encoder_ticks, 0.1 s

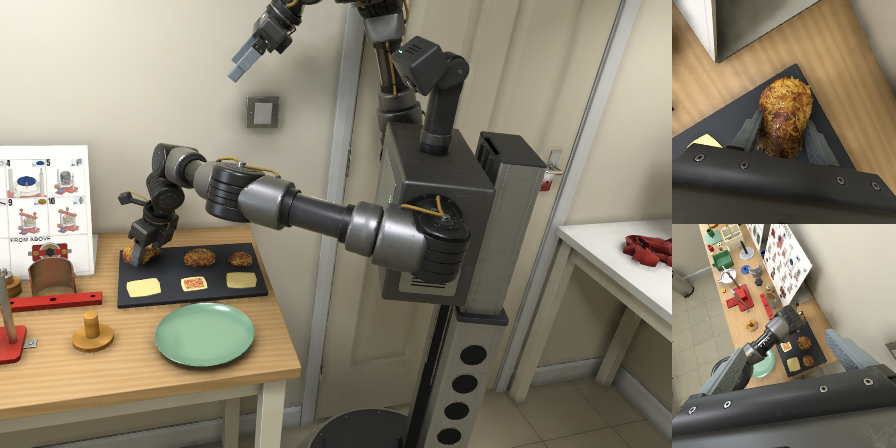R joints 163 1 -105 84 -77 36 168, 465 -10 514, 62 4 -78, 10 -100 3, 110. L joints 95 -10 -106 47 -65 4 -56, 678 -51 27, 29 -15 -94, -45 -89 0, 54. Torso joints 677. Base. Camera 302 1105 778, -6 -88 -47, -99 0 11
3901,2056,854,3005,1174,2459,3965,110,3125,1929,844,2587,1314,2095,1416,54,677,0,0,2048

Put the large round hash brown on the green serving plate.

3902,2056,855,3005,1174,2460,3966,110,3149,1943,858,2611,1295,2099,1424,54,676,0,0,2048
